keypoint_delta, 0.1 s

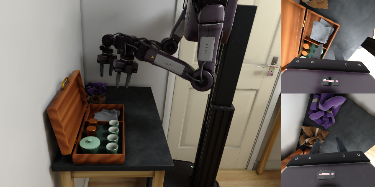R -185 451 1251, -6 100 -3, 79 7 61, 50. L -67 402 976, -14 99 -1, 91 14 39, 38. Base. Camera 600, 3 41 91, 100 -6 0

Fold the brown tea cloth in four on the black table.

R489494489496501513513498486 L500500500
